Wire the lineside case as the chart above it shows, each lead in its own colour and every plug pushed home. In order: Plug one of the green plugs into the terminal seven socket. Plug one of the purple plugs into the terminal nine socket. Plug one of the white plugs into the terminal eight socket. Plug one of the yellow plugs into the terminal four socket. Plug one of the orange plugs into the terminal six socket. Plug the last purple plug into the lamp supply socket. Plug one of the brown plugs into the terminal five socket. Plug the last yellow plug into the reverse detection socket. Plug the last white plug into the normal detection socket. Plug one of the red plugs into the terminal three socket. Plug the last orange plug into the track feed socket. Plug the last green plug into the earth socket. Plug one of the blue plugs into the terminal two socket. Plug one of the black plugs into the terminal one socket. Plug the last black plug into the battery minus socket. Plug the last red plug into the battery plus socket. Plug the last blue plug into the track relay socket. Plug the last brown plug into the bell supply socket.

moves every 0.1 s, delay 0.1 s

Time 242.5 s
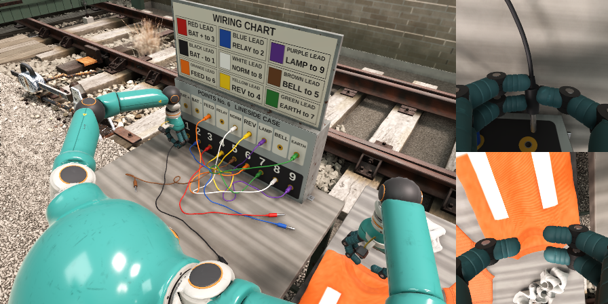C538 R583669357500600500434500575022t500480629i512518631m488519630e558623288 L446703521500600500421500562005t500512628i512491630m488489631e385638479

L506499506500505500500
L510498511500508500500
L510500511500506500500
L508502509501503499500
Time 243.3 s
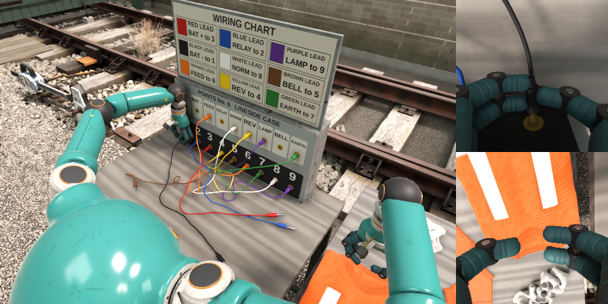C538 R582669357500600500433500575022t500480629i512518631m488519630e558623288 L452703529504600504427500569005t500512628i512491630m488489631e392640480

L510500513
L510500513502499498500
L508500510
hold
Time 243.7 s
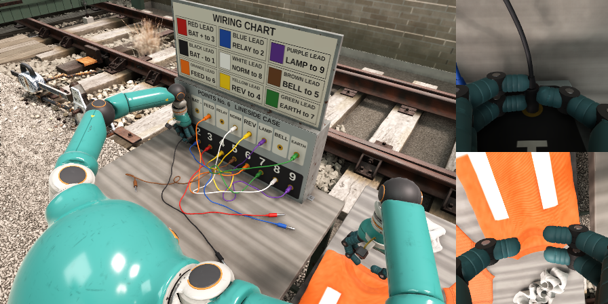C538 R582669357500600500433500575022t500480629i512518631m488519630e558623288 L454702532507599509427499568005t500512628i512491630m488489631e393641480

L504500505
L502500502
L500500500500500500500
L499500498499500501500
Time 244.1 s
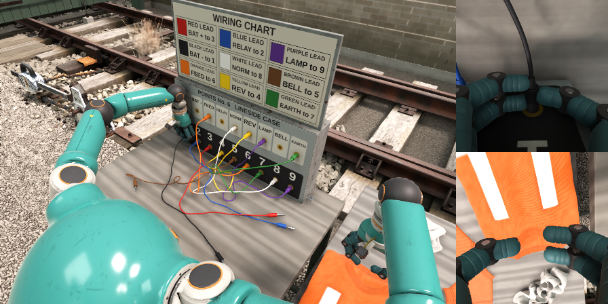C538 R582669357500600500434500575022t500480629i512518631m488519630e558623288 L454702532507599509427499568005t500512628i512491630m488489631e392640480

hold
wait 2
Lt500479484i500519488m500520487
Lt500489492i500508494m500510493
Lt500502500i500496499m500497498
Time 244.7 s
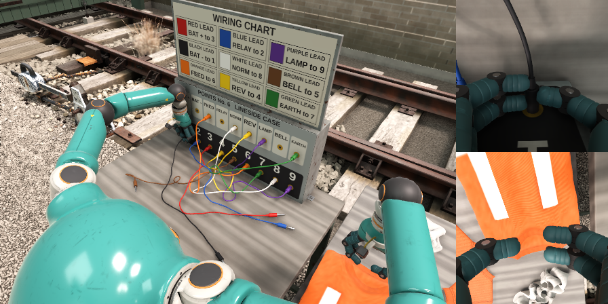C538 R583669358500600500434500575022t500480629i512518631m488519630e558623288 L454702531506599508427499568005t500512628i512491630m488489631e392640480

Lt500507501i500491500m500492499
Lt500508502i500490501m500492500
Lt500507501m500494500
Lt500503500i500497500m500498500
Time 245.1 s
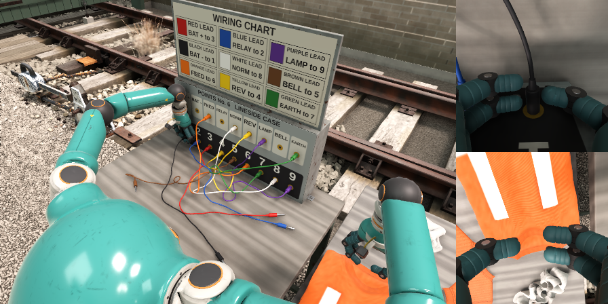C538 R583669357500600500434500575022t500480629i512518631m488519630e558623288 L454702531507599508427499568020t500519630i512482630m488482630e392640480

Lt500500499
L499498500t500499500i500501500
L498494498
L495490494499502500500e493491498
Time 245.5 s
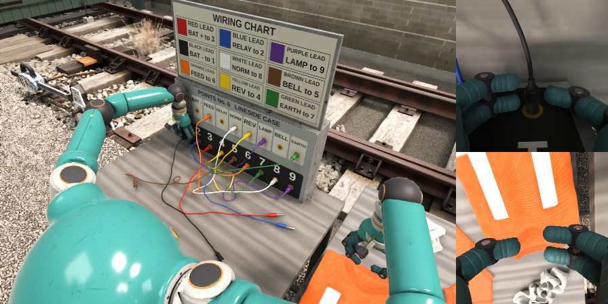C538 R583669358500600500434500575022t500480629i512518631m488519630e558623288 L454701531507599509427499568022t500520629i512481630m488481630e391640480

L490486488499505500500
L484481479499510500500
L477477470499514501500
L475474463499516501500
